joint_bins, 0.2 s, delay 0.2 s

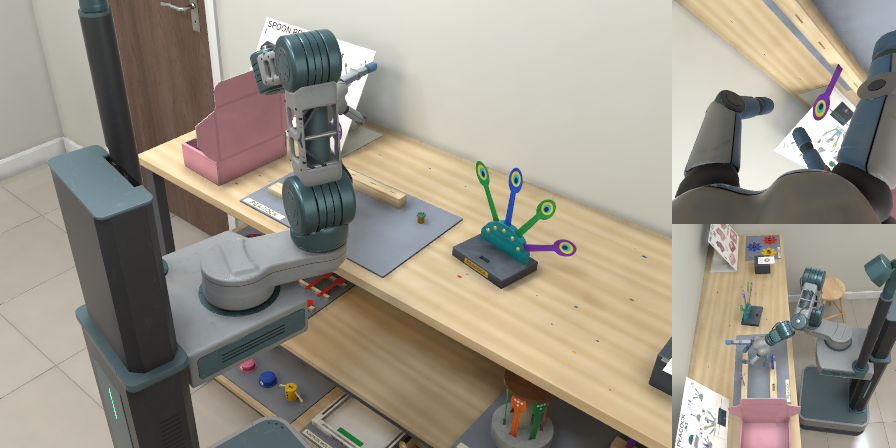R joints 16 -93 -1 126 46 20 -50, 525 253 214, 74 18 -65, -16 98 9, 43, tips 0 -31 157, 124 0 138, 0 31 157, -124 0 138. Torso joints 571. Base. Camera -448 -992 973, 50 66 -56, 80 -60 -1

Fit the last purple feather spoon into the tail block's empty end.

119 133 138 119 131 130 126 69 128 128 128 128 128 128 128 128 128 128 128 128 128 128 128 128
